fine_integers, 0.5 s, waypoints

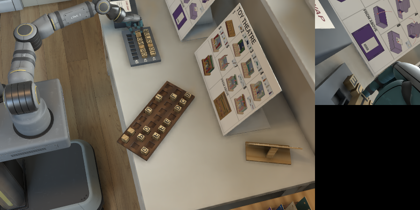R 541 338 47, 21 -20 -96, 98 2 21, 10, tips 13 22 105, 13 52 105, 6 37 53. Base. Camera 290 -796 1255, 16 52 -84, 97 -26 3
54105,33835,4725,20182,20046,78,962,1290,2249,10455,1309,5202,10532,580,3739,5293,0,0,0

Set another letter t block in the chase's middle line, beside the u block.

54184,33739,3191,21229,21017,334,0,1388,3553,10054,1462,4145,10246,577,3694,5317,0,-2,-2
